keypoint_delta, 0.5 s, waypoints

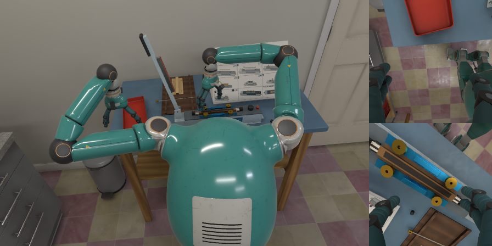R 71 702 944, -1 100 -1, -77 -1 -64, 102, tips 0 -61 146, 12 59 147, -12 59 147. L -312 652 767, 0 100 0, 100 0 -8, 126, tips 0 75 145, 12 -74 147, -12 -74 147. Base. Camera 826, -5 66 75, 100 8 0

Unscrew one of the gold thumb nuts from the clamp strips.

R494503491493500418505500582t500514500i500477500m500477500 L500500500 B500500500
